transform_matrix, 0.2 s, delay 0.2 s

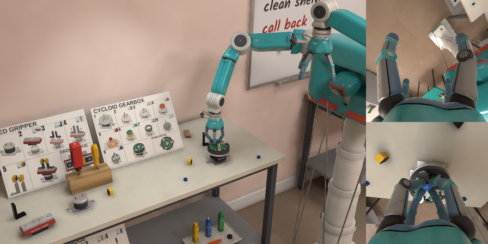R 450 -435 101, 0 0 -100, -80 61 0, 11, tips 0 -13 122, 13 0 122, 0 12 122, -12 0 122. L 409 92 607, 0 0 -100, 0 -100 0, 126, tips 0 73 123, 73 0 123, 0 -73 123, -73 0 123. Base. Camera 1551 1070 1151, -47 -76 -45, -85 53 -1
right matrix: -0.606 -0.795 -0.002 0.450 -0.795 0.606 0.002 -0.435 0.000 0.003 -1.000 0.101; gripper: 0.011; thumb: 0.000 -0.013 0.122; index: 0.013 0.000 0.122; middle: 0.000 0.012 0.122; ring: -0.012 0.000 0.122
left matrix: 1.000 0.000 -0.001 0.409 0.000 -1.000 0.000 0.092 -0.001 0.000 -1.000 0.607; gripper: 0.126; thumb: 0.000 0.073 0.123; index: 0.073 0.000 0.123; middle: 0.000 -0.073 0.123; ring: -0.073 0.000 0.123
base: 0.000 0.000 0.000

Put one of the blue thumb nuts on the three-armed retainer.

right matrix: -1.000 -0.014 -0.002 0.451 -0.014 1.000 0.006 -0.435 0.002 0.006 -1.000 0.100; gripper: 0.000; thumb: 0.000 0.003 0.112; index: -0.011 -0.001 0.106; middle: 0.000 -0.012 0.106; ring: 0.013 -0.001 0.105
left matrix: 1.000 0.000 -0.002 0.409 0.000 -1.000 0.000 0.092 -0.002 0.000 -1.000 0.607
